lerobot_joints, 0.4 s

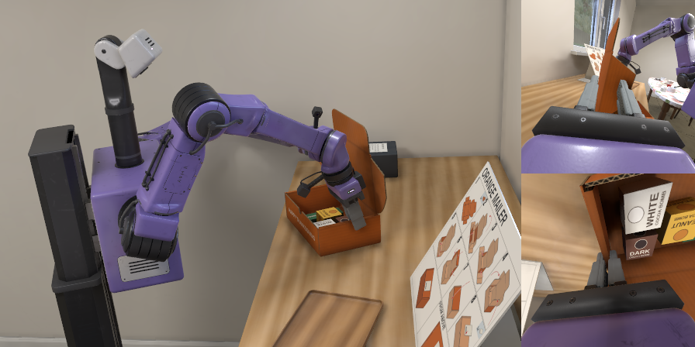R joints 158 11 19 105 -16 -50 39, 542 -174 67, 30 2 -95, -7 100 0, 9. L joints 101 49 67 83 51 -75 88, 571 101 163, 0 -98 21, -100 0 -2, 36. Torso joints 567. Base. Camera 84 -1480 742, 17 92 -36, 97 -22 -10
{"right_j1.pos": 157.7, "right_j2.pos": 11.3, "right_j3.pos": 18.7, "right_j4.pos": 104.7, "right_j5.pos": -15.8, "right_j6.pos": -49.7, "right_j7.pos": 38.9, "right_grip.pos": 9, "left_j1.pos": 101.4, "left_j2.pos": 49.2, "left_j3.pos": 66.7, "left_j4.pos": 83.0, "left_j5.pos": 51.5, "left_j6.pos": -75.2, "left_j7.pos": 88.0, "left_grip.pos": 38, "t1.pos": 567.0, "forward.pos": 0.0, "left.pos": 0.0, "turn_left.pos": 0.0}

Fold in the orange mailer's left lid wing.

{"right_j1.pos": 156.9, "right_j2.pos": 11.2, "right_j3.pos": 18.5, "right_j4.pos": 104.6, "right_j5.pos": -15.9, "right_j6.pos": -49.4, "right_j7.pos": 38.7, "right_grip.pos": 7, "left_j1.pos": 101.7, "left_j2.pos": 46.1, "left_j3.pos": 66.9, "left_j4.pos": 86.4, "left_j5.pos": 51.5, "left_j6.pos": -68.1, "left_j7.pos": 83.3, "left_grip.pos": 55, "t1.pos": 566.3, "forward.pos": -0.1, "left.pos": 0.0, "turn_left.pos": 0.0}
